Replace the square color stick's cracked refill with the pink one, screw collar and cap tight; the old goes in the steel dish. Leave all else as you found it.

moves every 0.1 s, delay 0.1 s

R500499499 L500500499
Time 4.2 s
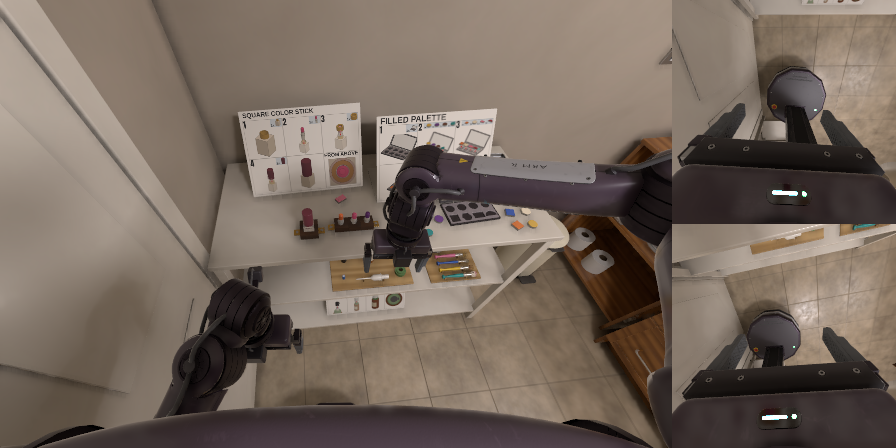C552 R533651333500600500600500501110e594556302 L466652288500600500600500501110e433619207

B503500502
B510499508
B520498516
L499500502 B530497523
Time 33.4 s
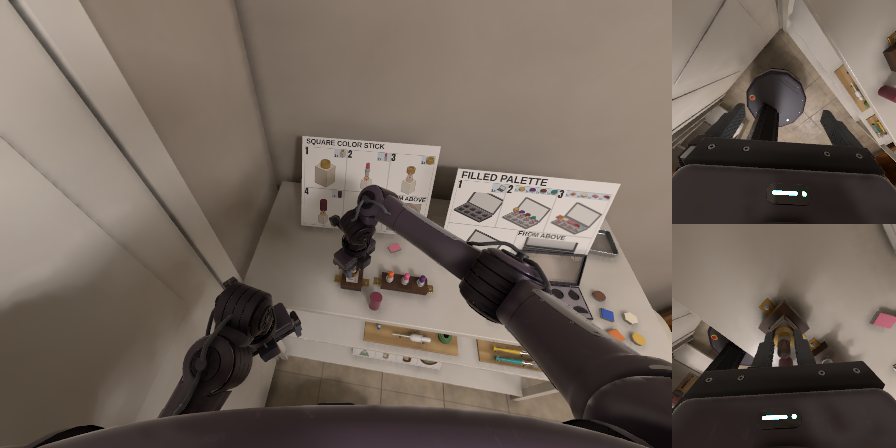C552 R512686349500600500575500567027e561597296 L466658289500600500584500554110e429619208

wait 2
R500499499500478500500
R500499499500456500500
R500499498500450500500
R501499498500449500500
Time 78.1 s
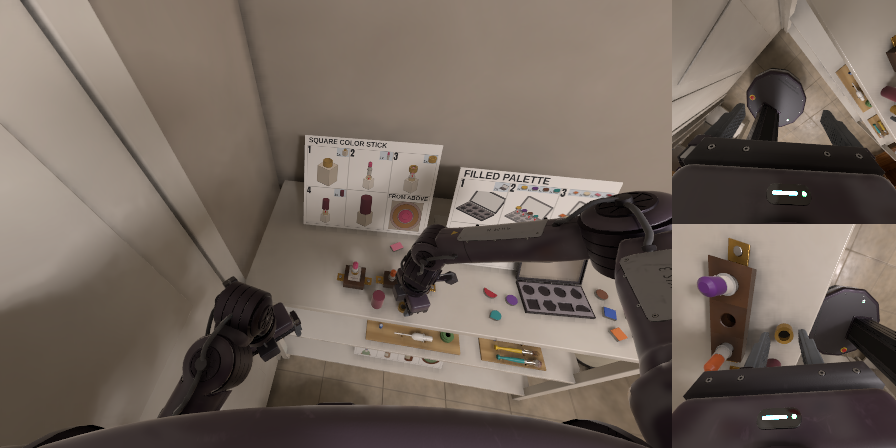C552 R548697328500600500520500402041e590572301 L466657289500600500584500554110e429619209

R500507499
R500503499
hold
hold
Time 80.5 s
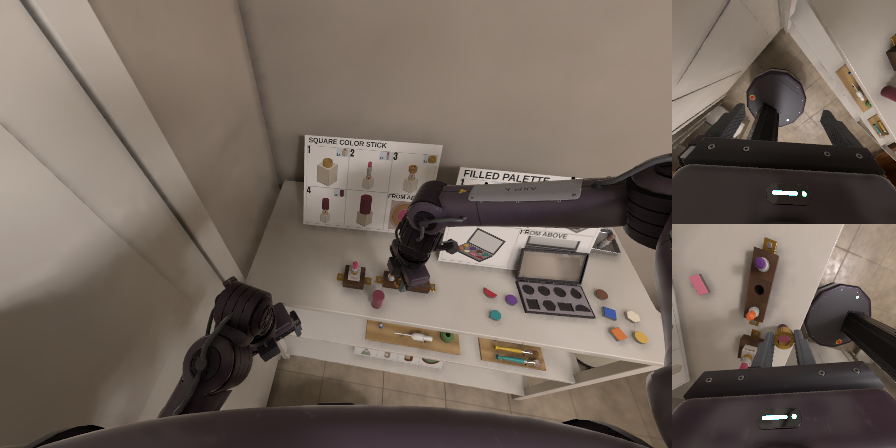C552 R536667335500600500526500403027e587557306 L466657290500600500584500554110e428619209

R457499527500494500500
R459500526501494500500
R467507520501495500500
R477515514501496500500
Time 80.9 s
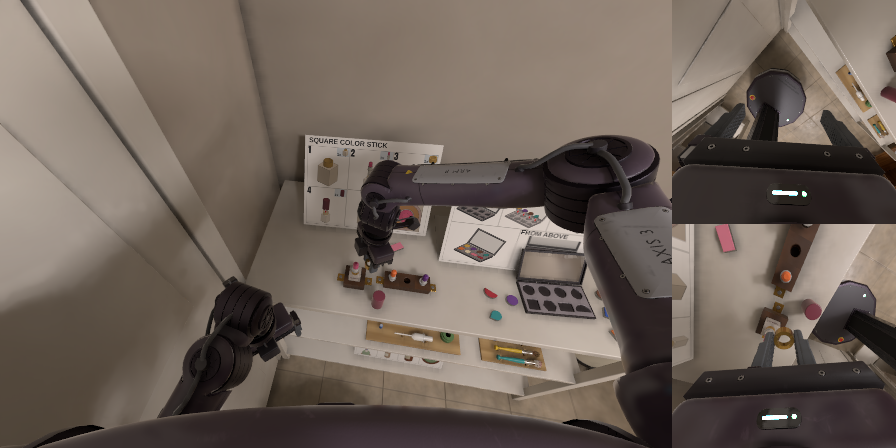C553 R520667346500600500534499406027e572559310 L466657289500600500584500554110e429619208

R488515507
R497511502
R501508499
R502505499500500501500
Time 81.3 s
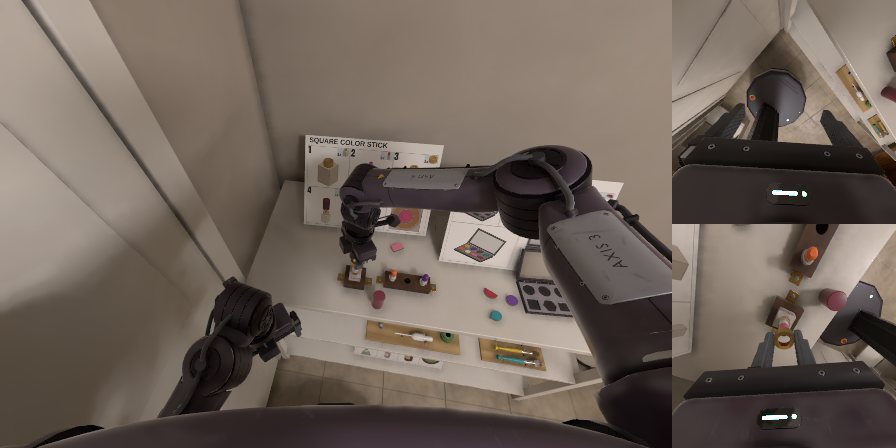C553 R514674350500600500537500407027e563564311 L467657289500600500584500554110e429619208

R501502499
hold
hold
hold
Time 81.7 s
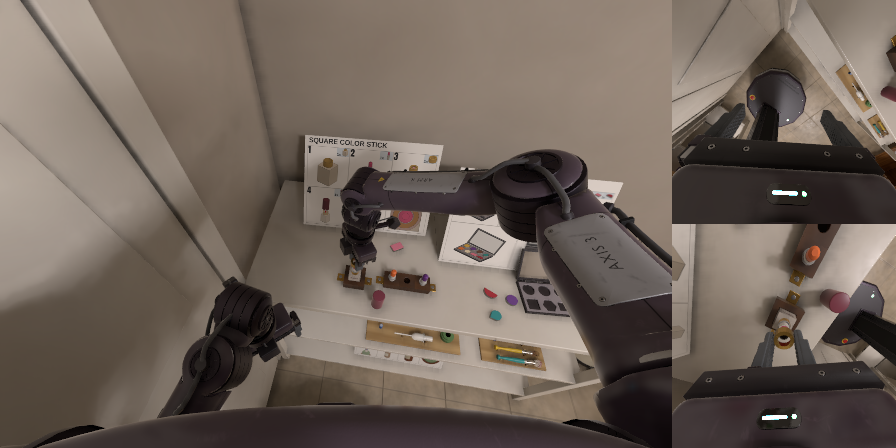C553 R514675350500600500537500407027e562565311 L466657289500600500584500554110e429619208

R501501498
R501503499
R501504499
R500504499
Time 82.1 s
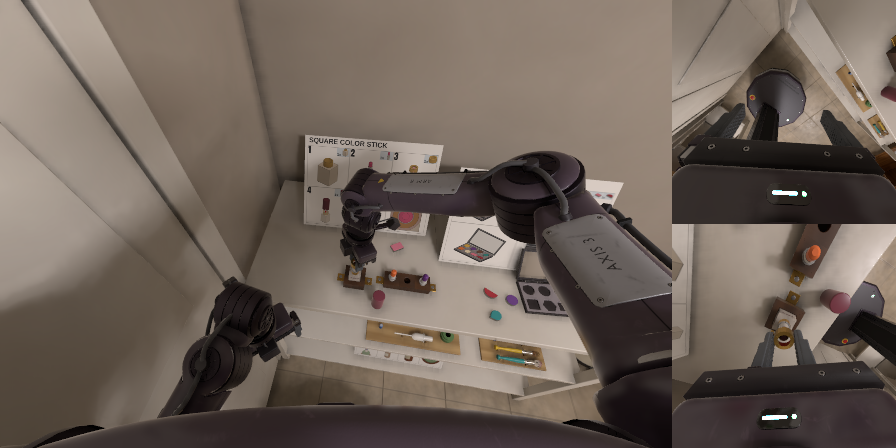C553 R514676350500600500537500407027e562565311 L466657289500600500584500554110e429619208

R500504499
R501504499
R501504499
R500505499
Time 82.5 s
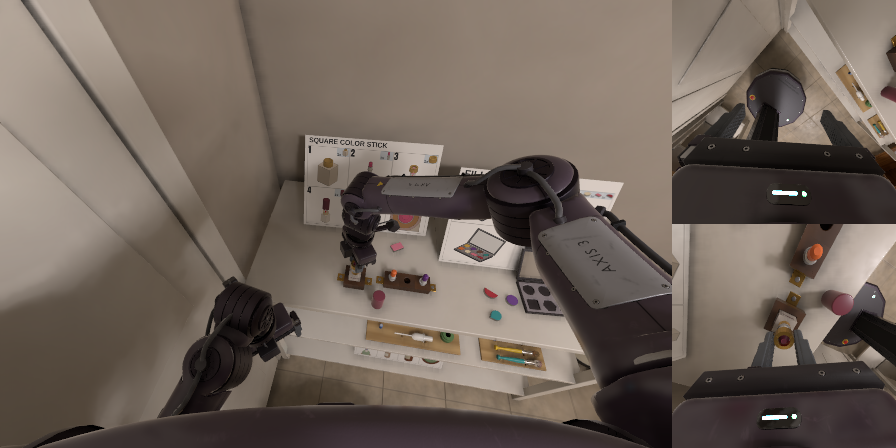C553 R514678350500600500537500407027e561566310 L466657289500600500584500554110e429619208

R500505498
R500504498
R500504499
R500504499
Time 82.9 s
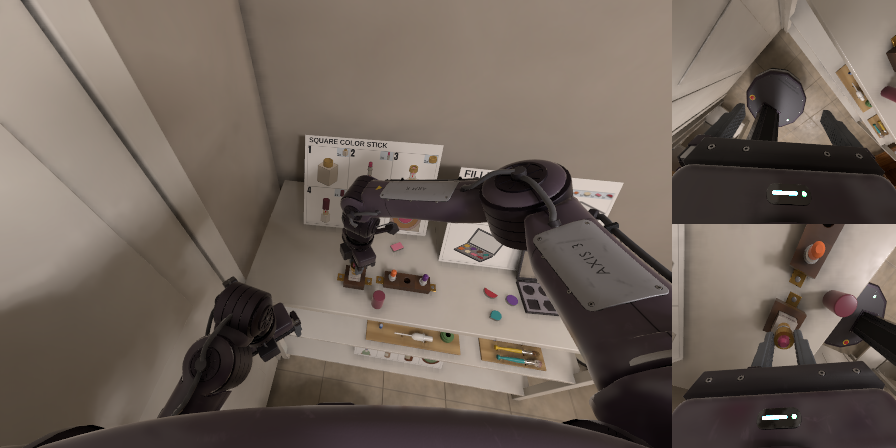C553 R514681350500600500537500407027e560568310 L466657289500600500584500554110e429619208

R501504499
R501504499
R500505499
R500505499
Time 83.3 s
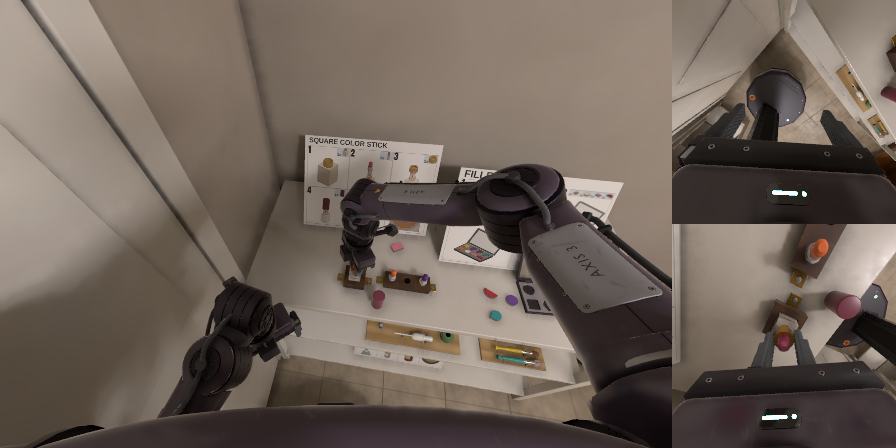C553 R514683350500600500537500407027e559569310 L466657289500600500584500554110e429619208

R501504498
R501505498
R500506499
hold
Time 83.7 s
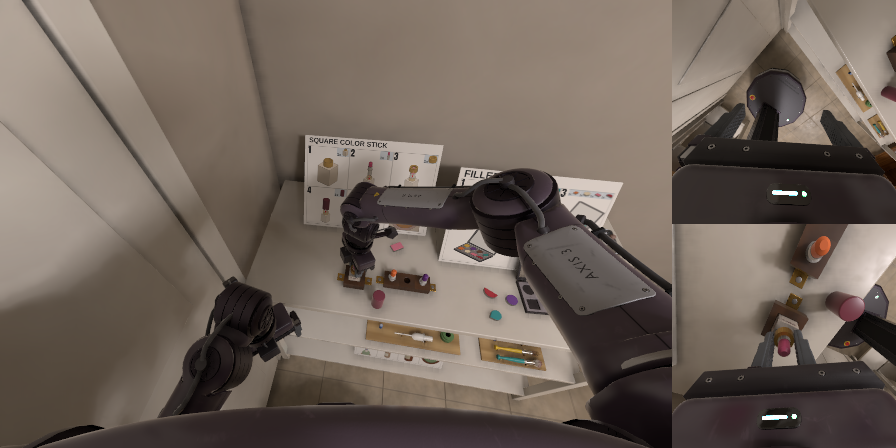C552 R514685350500600500537500407027e558571309 L466657289500600500584500554110e429619209

hold
R500501499500522500500
R500501499500543500500
R500501498500550500500
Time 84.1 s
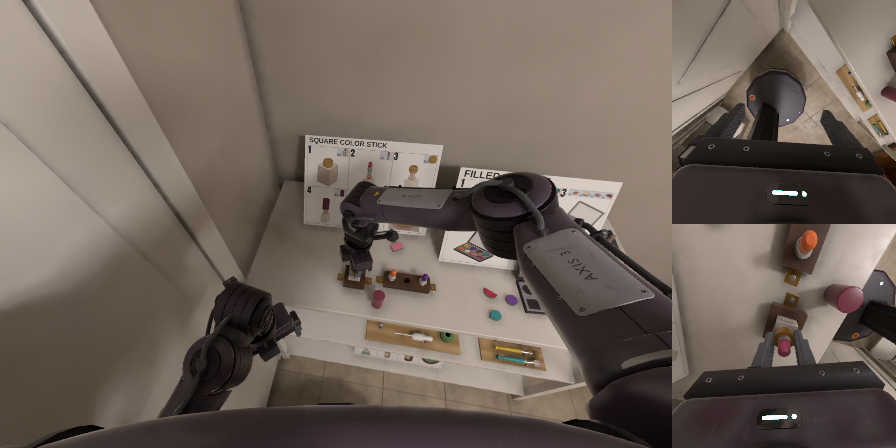C552 R514685350500600500515500401027e558572309 L466657290500600500584500554110e429619209

R500501498500551500500
R500501498500551500500
R500501498500551500500
R500501498500551500500
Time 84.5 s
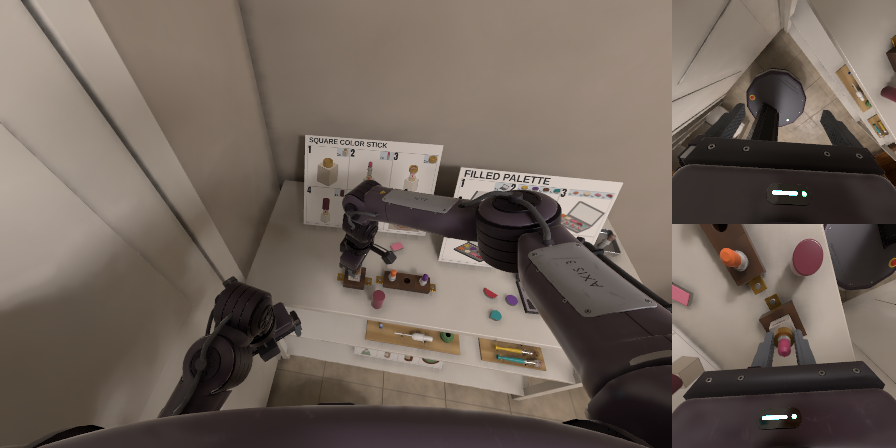C552 R514685350500600500442500419027e561578307 L466657289500600500584500554110e429619209

R500501498500552500500
R500501498500551501500
R499501498500551501500
R499501498499551500500
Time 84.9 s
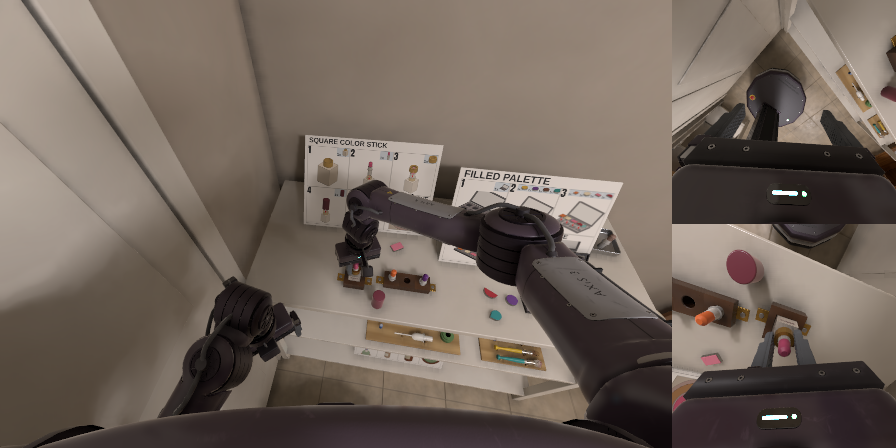C552 R514685350500600501400500492027e563584304 L466657289500600500584500554110e429619209

R499501499499551500500
R499501499500551501500
R499501499500552501500
R499501499500551500500
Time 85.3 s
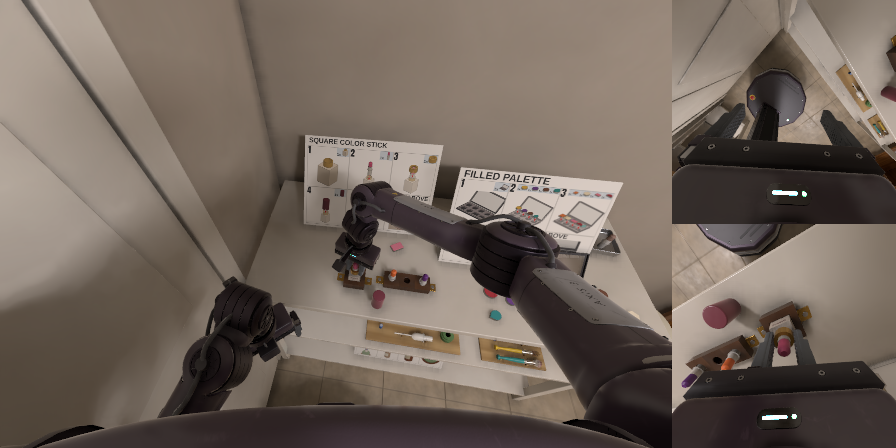C552 R514685350500600500418500557027e562588302 L466657289500600500584500554110e429619209

R499501499500551500500
R499501499500551500500
R499501499500551501500
R499501499501551501500
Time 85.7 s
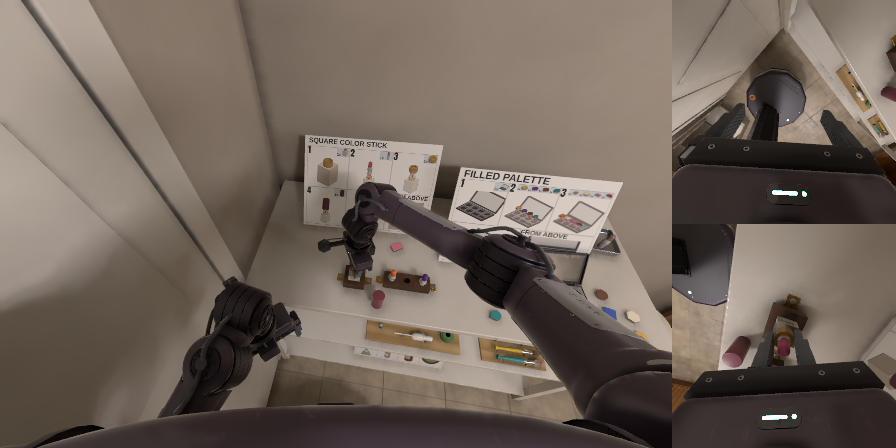C552 R514686350501600500481500598027e562592300 L466657290500600500584500554110e429619209

R499501499500552500500
R499501499500552500500
R499501499500547500510
R499501499500529501500
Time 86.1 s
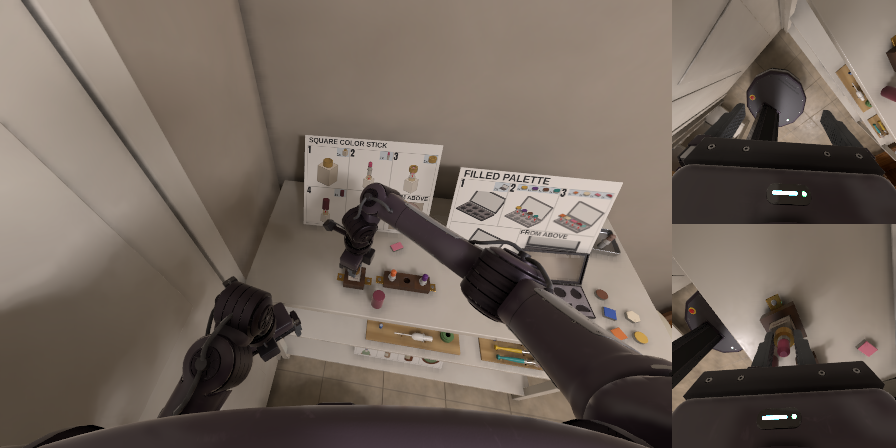C552 R514686350501600500562500579027e561597296 L466657290500600500584500554110e429619209

R499501499500511501500
hold
hold
hold
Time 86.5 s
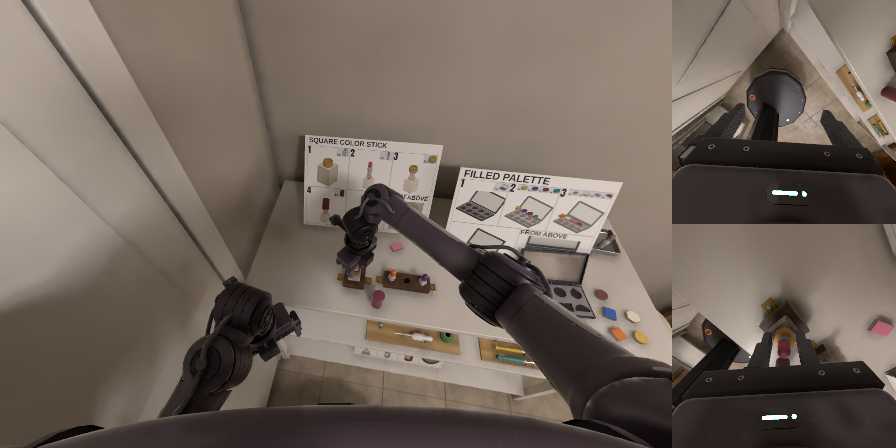C552 R513686350500600500569500572038e561598295 L466657290500600500584500554110e429619209

R500499499501496500500
R501498499501478500500
R501498499500460500500
R501499499500451500500
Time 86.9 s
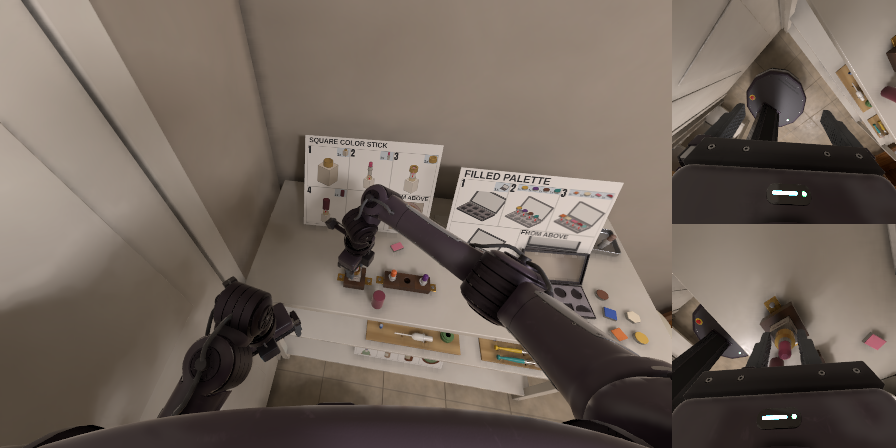C552 R513686350500600500550500587037e561598295 L466657289500600500584500554110e429619209

R501499499500450500500
R501499499500450500500
R500499499500450500500
R500499499500450500500
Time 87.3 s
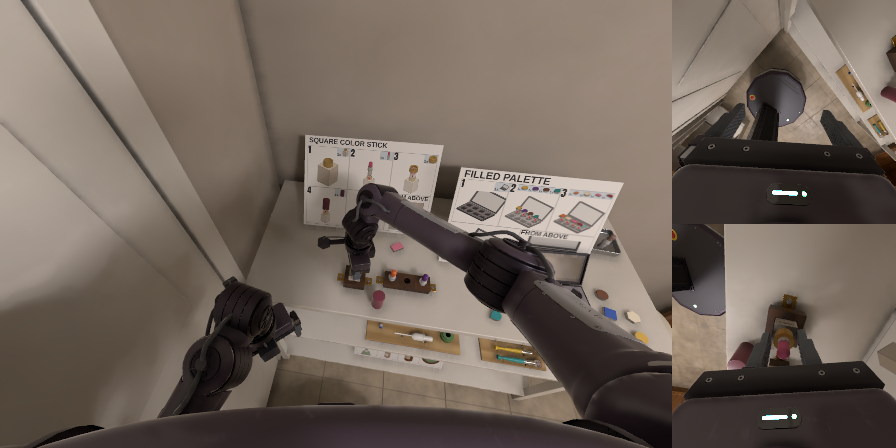C553 R514686350500600500476500597037e562593298 L466657289500600500584500554110e429619208

R500499498500449500500e499487508
R501499498500449500500
R501499499500450500500
R500499499500450501500
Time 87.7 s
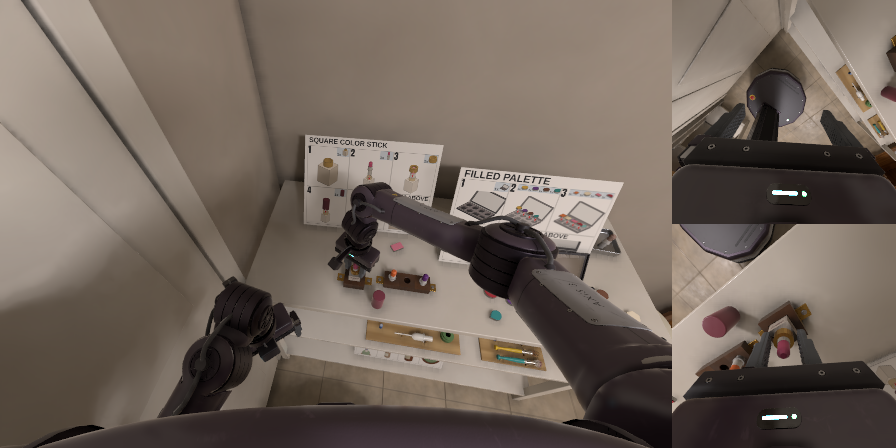C552 R514686350500600500414501552037e562588302 L466657289500600500584500554110e429619209

R500499499500450501500
R501499499500450500500
R500498499501450500500
R500499499501450500500
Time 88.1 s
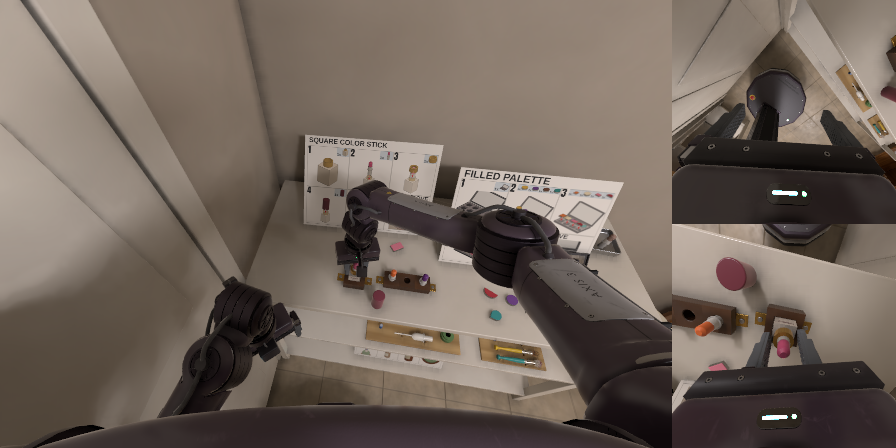C553 R514686350500600500403500477037e561584304 L466657289500600500584500554110e429619209

R501499499500450500500
R500499499500450500500
R501499498500449500500
R500499498500449500500
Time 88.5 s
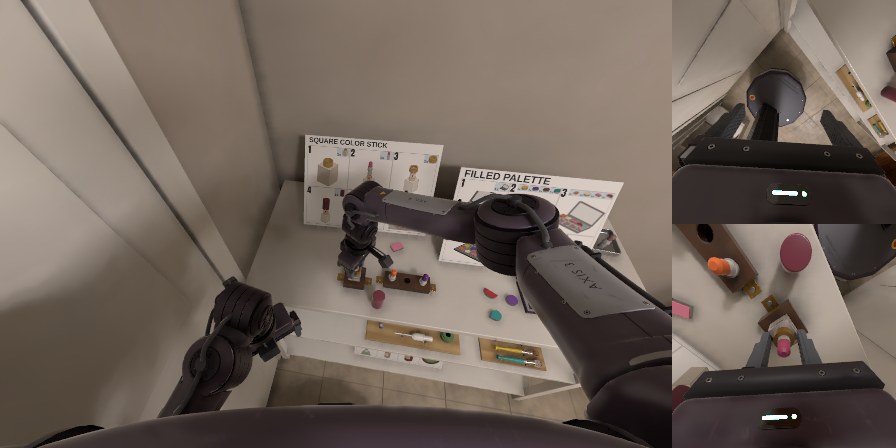C553 R514686350500600500447500415037e560579307 L466657289500600500584500554110e429619209

R500499499500450500500
R500499499500450500500
R501499499500454500500
R501499499500472500500
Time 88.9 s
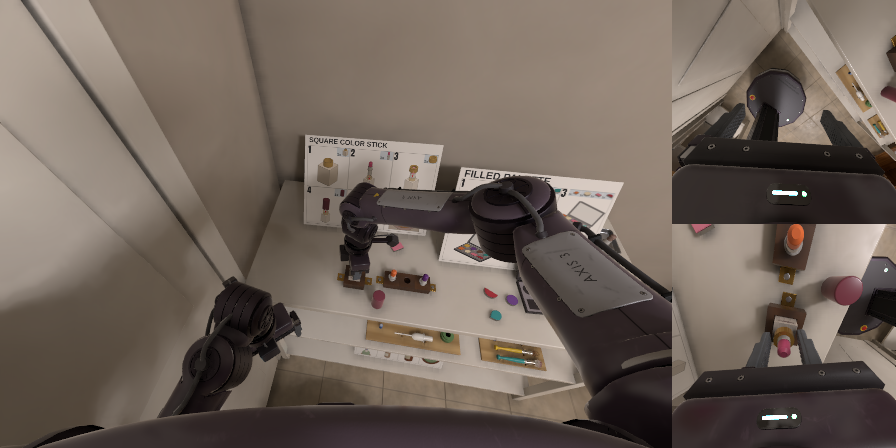C553 R514686350500600500521500402037e558573309 L466657289500600500584500554110e429619209

R500499499500490500500
hold
R501499498500501500462
hold
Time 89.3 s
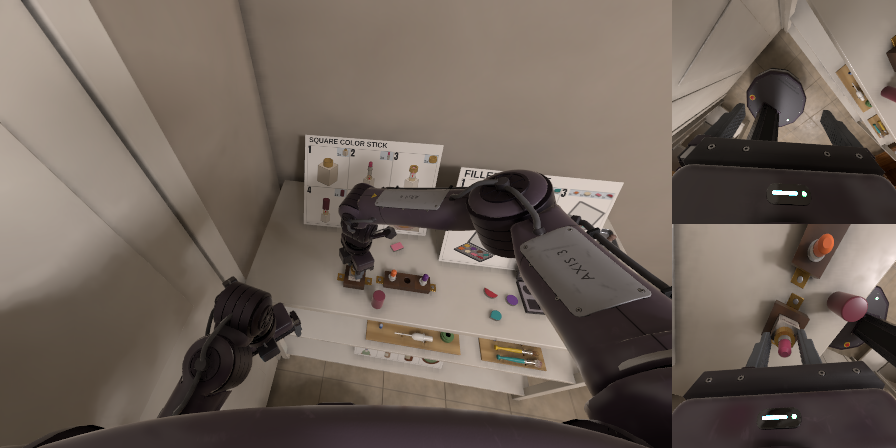C553 R514686350500600500537500407037e557571309 L466657289500600500584500554110e429619209

hold
hold
hold
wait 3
R500500499500521501500
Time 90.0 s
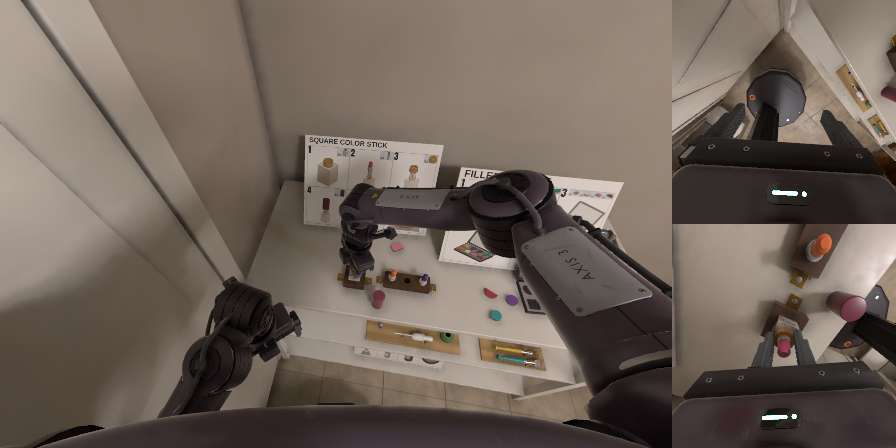C553 R514686350500600500536500407027e557571309 L466657289500600500584500554110e429619209

R500500499500543501500
R500500499500550500500
R500500499500550500500
R500500499500550500500
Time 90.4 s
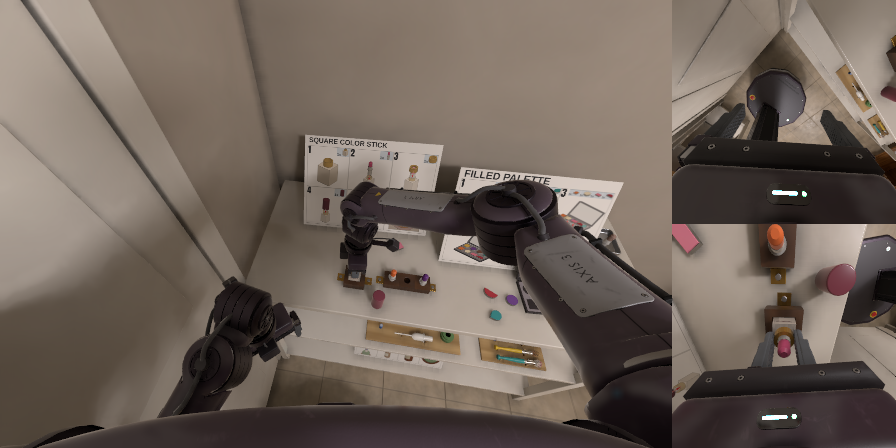C552 R514686350500600500486500401027e559575308 L466657289500600500584500554110e429619209

R500500499500551500500
R500500499500551500500
R500500498500550501500
R500500498500550501500
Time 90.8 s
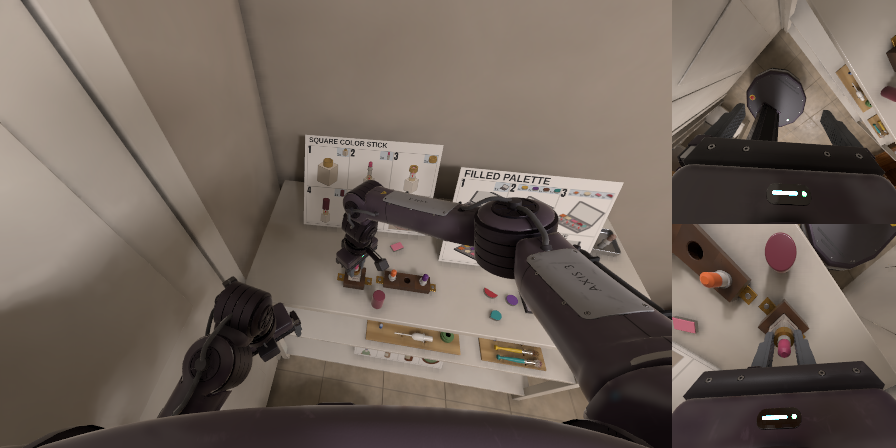C552 R514686350501600500420500440027e560581306 L466657289500600500584500554110e429619209

R500500498500550500500
R499499498500550500500
R499499498500550500500
R499500498500550500500
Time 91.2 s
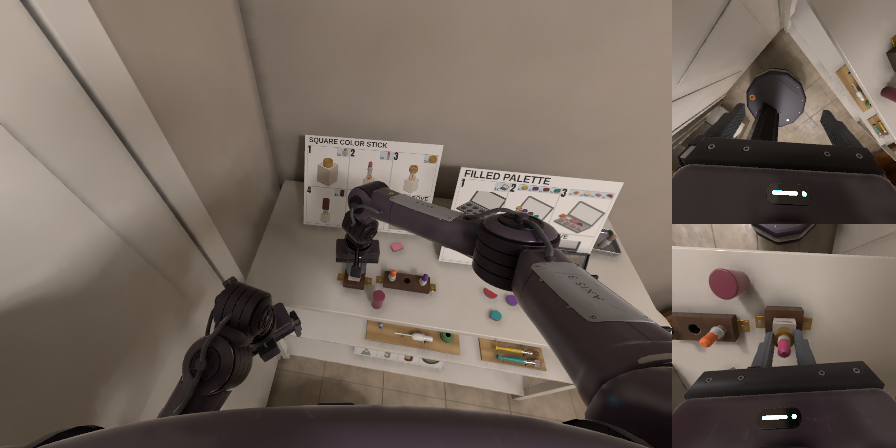C553 R514686350500600500401500513027e562586303 L466657289500600500584500554110e429619208

R499500499500551501500
R499500499500551501500
R499500499500550501500
R499499499500550500500
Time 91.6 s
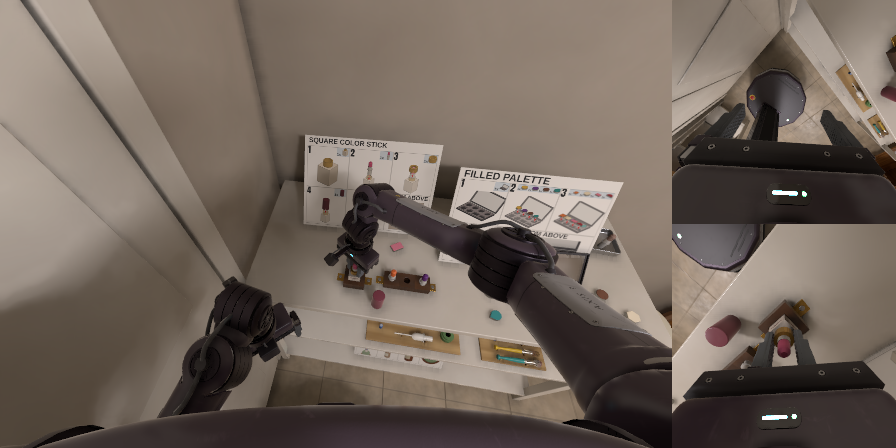C552 R514686350500600500446500584027e562592300 L466657289500600500584500554110e429619209

R499499499500550500500
R499500499500550501500
R499500499501550501500
R499500499500550500500
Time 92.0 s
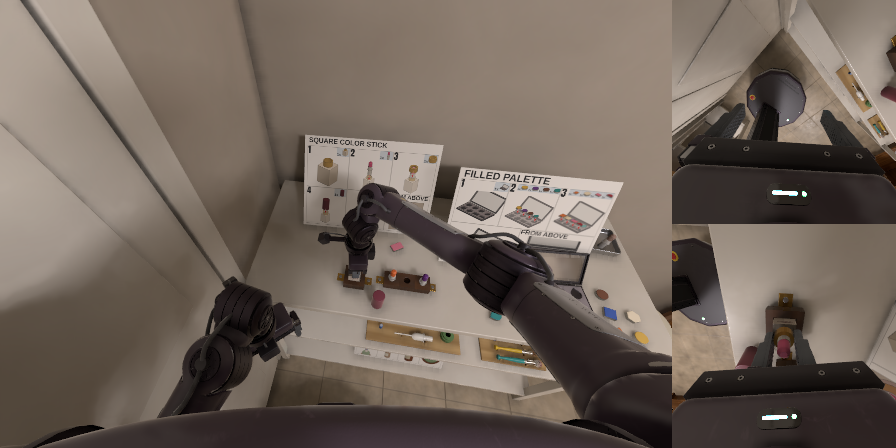C552 R514686350500600500511500599027e562595298 L466657289500600500584500554110e429619209

R499500499500547500510
R499500499500529501500
R499500499500510501500
hold
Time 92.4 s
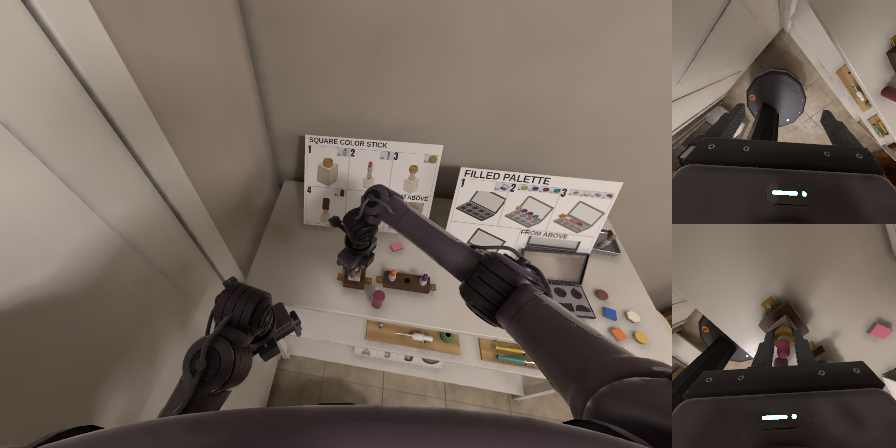C552 R514686350500600500569500572027e561598295 L466657289500600500584500554110e429619209

hold
hold
R500498499501496500500
R501498499501478500500
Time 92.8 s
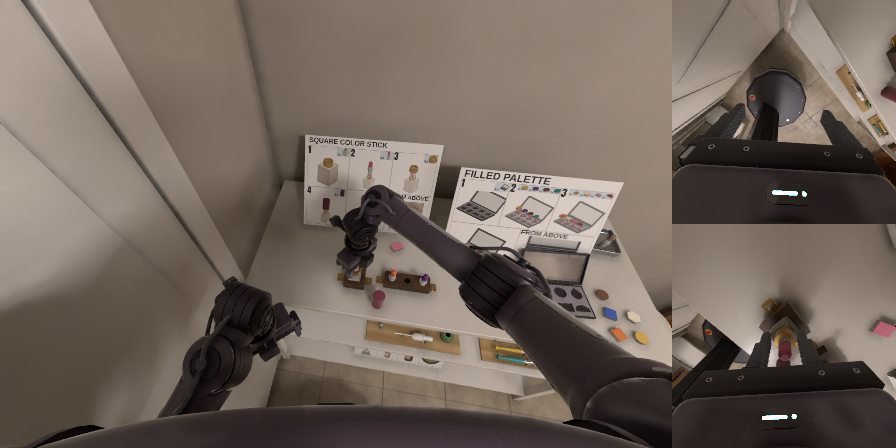C553 R514686350500600500569500572037e561598295 L466657289500600500584500554110e429619209

R501499499500459500500
R501499499500451500500
R500499500500450500500
R500499499500449500500e498486510
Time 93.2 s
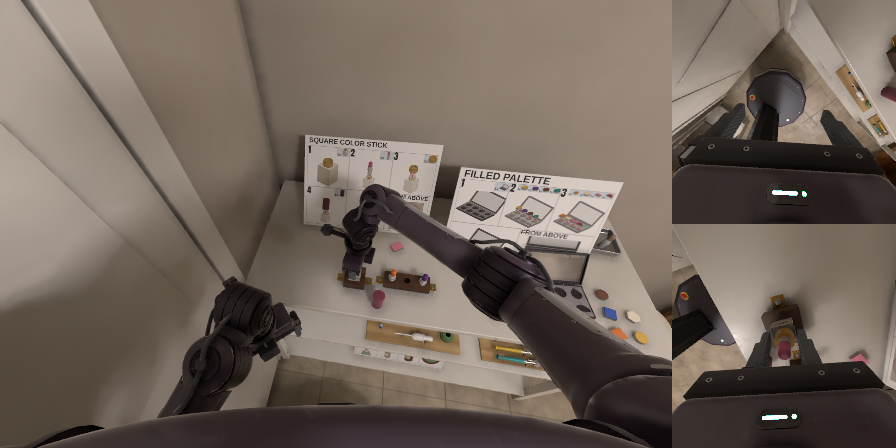C552 R514686350500600500524500597037e562596297 L466657289500600500584500554110e429619209

R500499498500449500500
R501499499500450500500
R501499499500450500500
R500499499500450500500
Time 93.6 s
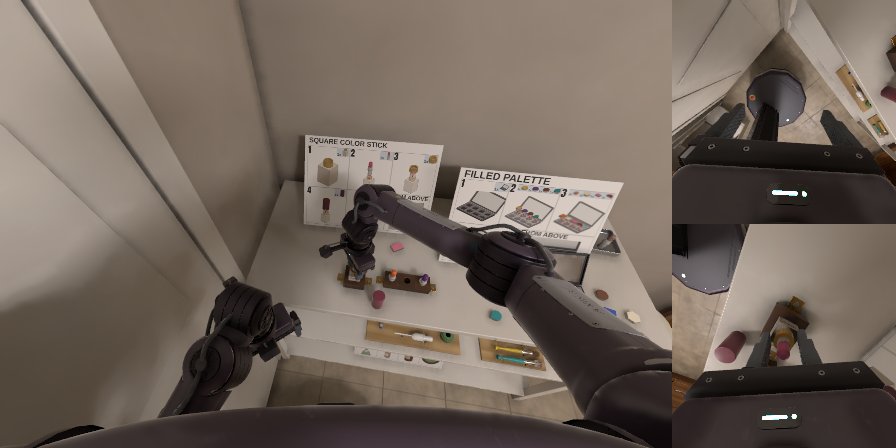C553 R514687350500600500448500586037e562591300 L466657289500600500584500554110e429619209

R500499499500450500500
R500499499500450500500
R501499498500450501500
R501499498500450501500
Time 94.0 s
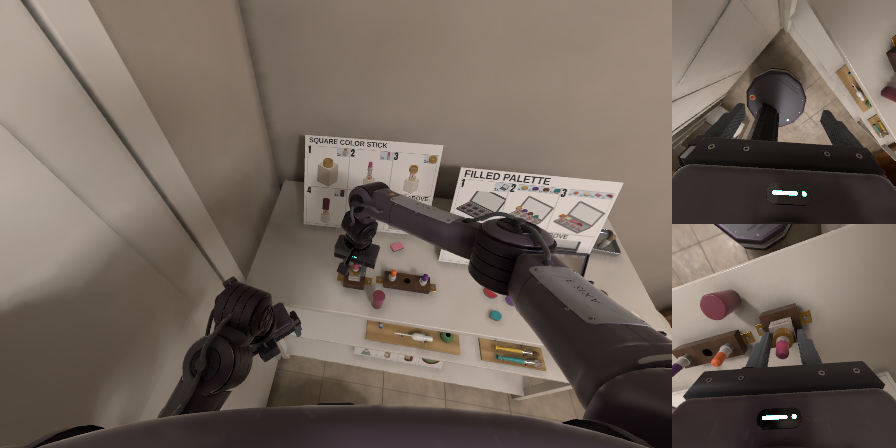C553 R514687350501600500403501525037e561586303 L466657289500600500584500554110e429619208

R501499499500450500500
R500499499501449500500
R500498499501450500500
R500499499500450500500
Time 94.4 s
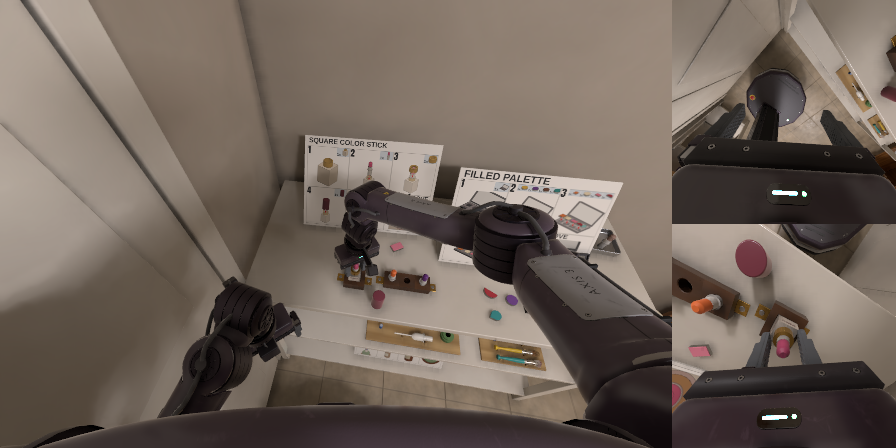C553 R514687350500600500419500442037e561580306 L466657289500600500584500554110e429619208

R500499499500450500500
R500499499500450500500
R500499498500449500500
R501499498500449500500
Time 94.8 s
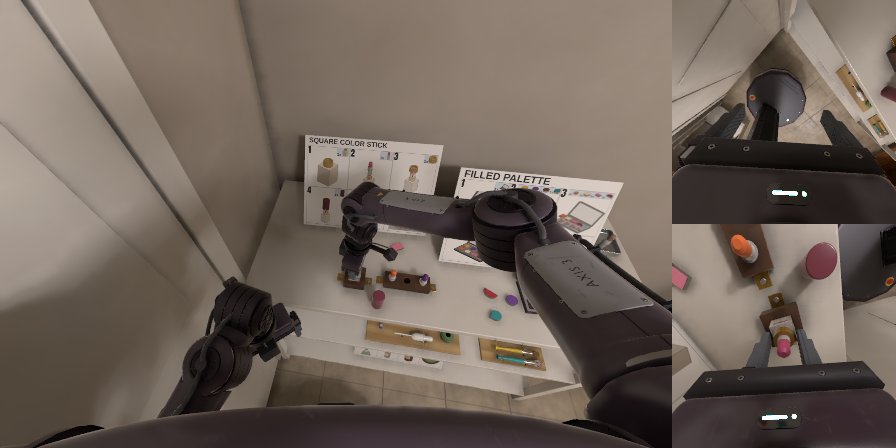C553 R513686350500600500483500402037e559575308 L466657289500600500584500554110e429619208

R501499499500453500500
R501499499500472500500
R500499499500491500500
hold
